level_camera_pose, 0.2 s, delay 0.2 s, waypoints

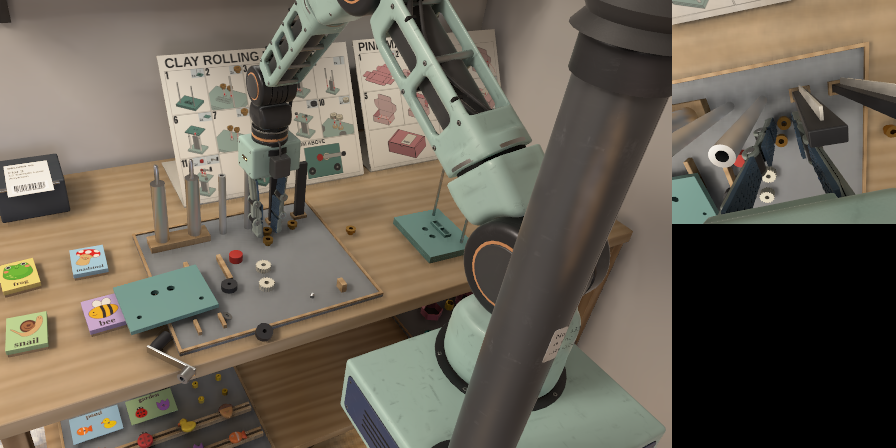R -72 663 937, 0 100 0, 84 0 54, 26. Base. Camera 698, 5 57 82, 100 -9 0
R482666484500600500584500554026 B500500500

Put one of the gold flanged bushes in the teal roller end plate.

R482666484500600500584500554000
